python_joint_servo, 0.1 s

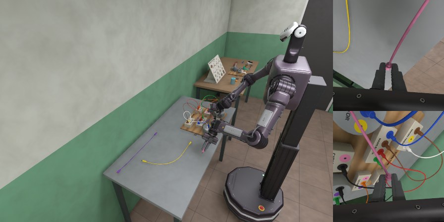R joints 42 26 -84 97 -2 -88 -35, 514 -63 178, 65 -29 -70, 73 51 46, 11. L joints 13 40 -45 92 -31 -81 -2, 450 304 80, 26 50 -83, -92 -15 -37, 11. Torso joints 910. Base. Camera 232 1292 1095, 39 -74 -56, -90 -44 -4
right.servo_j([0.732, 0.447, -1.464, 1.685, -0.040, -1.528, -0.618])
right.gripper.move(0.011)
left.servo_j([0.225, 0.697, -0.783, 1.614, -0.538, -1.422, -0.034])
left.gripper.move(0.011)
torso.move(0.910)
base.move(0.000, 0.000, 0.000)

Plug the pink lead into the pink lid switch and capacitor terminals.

right.servo_j([0.662, 0.484, -1.340, 1.790, 0.063, -1.544, -0.508])
right.gripper.move(0.000)
left.servo_j([0.090, 0.640, -0.537, 1.739, -0.532, -1.398, 0.048])
left.gripper.move(0.000)
